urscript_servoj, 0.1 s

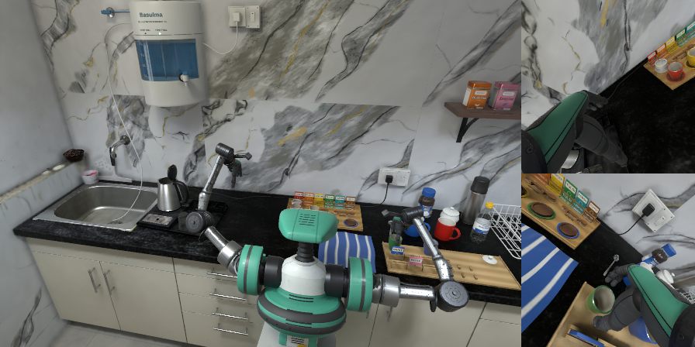R joints 120 96 -68 118 90 -84 23, 483 -406 90, 0 0 -100, 100 -2 0, 69, tips 15 5 125, 24 89 125, 6 89 126, -10 40 66, -21 39 59. L joints 145 61 -61 84 86 -115 22, 491 365 308, 0 0 -100, -100 0 0, 96, tips 15 12 123, 21 -106 124, 4 -106 125, -13 -107 122, -28 -104 102. Torso joints 86. Base. Camera -796 -23 1010, 88 18 -45, 20 -98 -1
servoj([2.0944, 1.6789, -1.1879, 2.0527, 1.5622, -1.4598, 0.3999]) # right
rq_move(72) # right
set_thumb([0.015, 0.005, 0.125]) # right
set_index([0.024, 0.089, 0.125]) # right
set_middle([0.006, 0.089, 0.126]) # right
set_ring([-0.010, 0.040, 0.066]) # right
set_little([-0.021, 0.039, 0.059]) # right
servoj([2.5232, 1.0657, -1.0701, 1.4742, 1.4923, -2.0129, 0.3844]) # left
rq_move(0) # left
set_thumb([0.015, 0.012, 0.123]) # left
set_index([0.021, -0.106, 0.124]) # left
set_middle([0.004, -0.106, 0.125]) # left
set_ring([-0.013, -0.107, 0.122]) # left
set_little([-0.028, -0.104, 0.102]) # left
set_torso([0.086])
set_base([0.000, 0.000, 0.0000])

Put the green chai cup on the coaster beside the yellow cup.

servoj([2.0688, 1.7062, -1.2095, 2.0787, 1.5510, -1.4124, 0.4026]) # right
rq_move(71) # right
set_index([0.024, 0.088, 0.125]) # right
set_little([-0.021, 0.039, 0.060]) # right
set_base([0.000, 0.000, -0.0003])
